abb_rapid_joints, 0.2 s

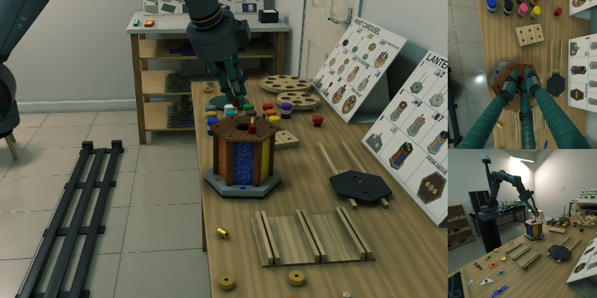R joints -10 -2 26 87 6 51 34, 695 202 1029, 34 32 -88, 65 60 47, 20. Torso joints 731. Base. Camera 569 -766 1360, 9 90 -43, 100 -10 0
MoveAbsJ [-10.1,-1.9,26.4,86.8,6.5,51.3,34.5], vmax, fine, tool0;
g_MoveTo 20.5;
Set_torso [730.6];
Set_base [0.0,0.0,0.0];

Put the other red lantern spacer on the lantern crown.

MoveAbsJ [-10.6,-1.8,25.9,88.7,6.8,48.7,35.1], vmax, fine, tool0;
g_MoveTo 16.6;
Set_base [0.0,0.1,0.0];
